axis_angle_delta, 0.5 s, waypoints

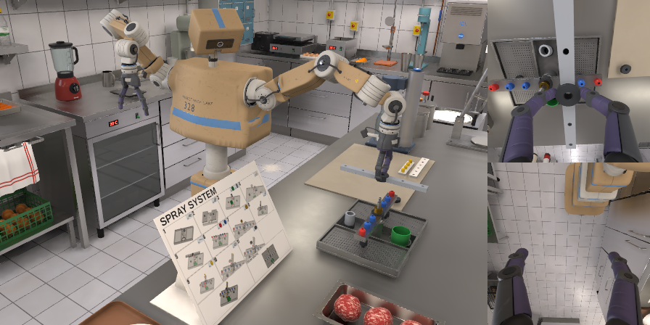R 289 -191 289, 0 0 -100, 0 100 0, 126, tips 0 -74 146, 0 74 147. L 123 766 198, 0 0 -100, -100 2 0, 33, tips 0 24 146, 0 -25 146. Base. Camera 1399 1084 774, -76 -51 -40, -56 83 1

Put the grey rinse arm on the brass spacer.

right position: -0.1 0.0 0.0; rotation: 0.89 -0.45 0.00 0.2
left position: -0.1 0.0 0.1; rotation: 0.49 -0.87 0.03 0.1; gripper: 1.8; thumb: 0.0 -2.1 -0.8; index: 0.0 3.2 -1.4
base: 5.6 2.1 0.0
